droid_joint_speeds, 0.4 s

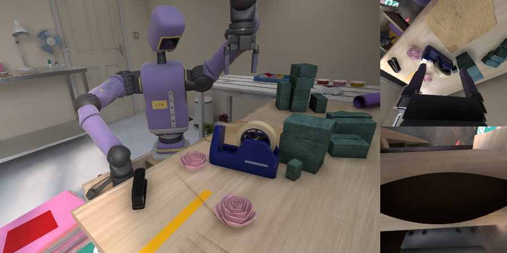R joints 99 25 -121 74 -84 59 88, 446 -127 14, -2 -3 -100, -64 -77 4, 35. L joints 164 43 -127 74 127 -111 24, 379 249 412, 0 0 -100, 0 100 0, 68. Torso joints 155. Camera 1005 76 498, -93 3 -38, 5 100 -5

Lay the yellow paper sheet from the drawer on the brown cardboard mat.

[-0.01, 0.03, 0.01, 0.04, -0.04, -0.09, 0.01, 0.30, 0.00, 0.00, 0.00, 0.00, 0.00, 0.00, 0.00, 0.00, 0.000]
